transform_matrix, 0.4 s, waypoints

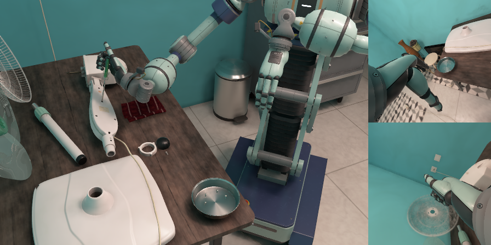R 501 -668 267, 47 -81 34, -87 -49 2, 0, tips 65 96 80, 23 55 78, 5 54 77, -12 51 74. L 518 -42 298, 0 0 -100, -100 0 0, 96, tips 15 12 123, 21 -106 124, 4 -106 125, -13 -107 122. Camera 1496 97 982, -71 -29 -64, -38 93 0
right matrix: -0.149 -0.869 0.471 0.501 0.305 -0.494 -0.814 -0.668 0.941 0.023 0.339 0.267; gripper: 0.000; thumb: 0.065 0.096 0.080; index: 0.023 0.055 0.078; middle: 0.005 0.054 0.077; ring: -0.012 0.051 0.074
left matrix: 0.002 -1.000 0.003 0.518 -1.000 -0.002 0.001 -0.042 -0.001 -0.003 -1.000 0.298; gripper: 0.096; thumb: 0.015 0.012 0.123; index: 0.021 -0.106 0.124; middle: 0.004 -0.106 0.125; ring: -0.013 -0.107 0.122

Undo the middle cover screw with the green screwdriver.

right matrix: -0.132 -0.990 0.059 0.473 0.294 -0.096 -0.951 -0.681 0.947 -0.108 0.304 0.266; thumb: 0.064 0.096 0.080; middle: 0.005 0.054 0.078; ring: -0.012 0.051 0.075
left matrix: 0.002 -1.000 0.003 0.518 -1.000 -0.002 0.000 -0.042 0.000 -0.003 -1.000 0.298
